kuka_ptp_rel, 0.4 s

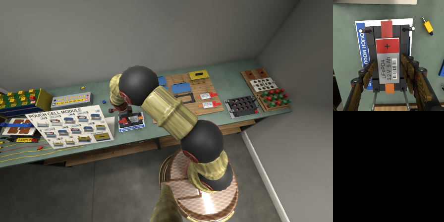R joints -46 30 33 84 0 32 129, 444 427 49, 0 0 -100, 99 12 0, 61. Torso joints 272. Camera 40 192 942, 45 -5 -89, -9 -100 0

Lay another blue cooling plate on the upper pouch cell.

PTP_REL {A1 -0.01, A2 -1.65, A3 -0.47, A4 0.79, A5 0.00, A6 1.30, A7 0.01}
GRIP(61.5)
